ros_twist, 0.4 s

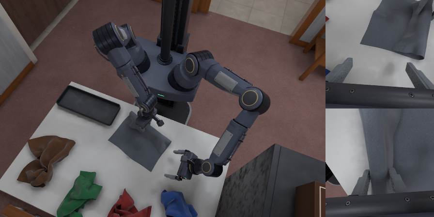R 362 51 839, 8 -2 -100, 96 -27 8, 39. L 500 245 856, 0 -71 -71, -100 0 0, 110. Base. Camera 798 261 1940, -45 -13 -88, -36 93 5

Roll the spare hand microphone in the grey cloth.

right_twist: {linear: {x: 0.010, y: -0.003, z: 0.003}, angular: {x: 0.13, y: 0.47, z: 0.00}}
right_gripper: {position: 0.030}
left_twist: {linear: {x: 0.000, y: 0.000, z: 0.000}, angular: {x: 0.00, y: 0.00, z: 0.00}}
left_gripper: {position: 0.110}
cmd_vel: {linear: {x: 0.000, y: 0.000}, angular: {z: 0.000}}
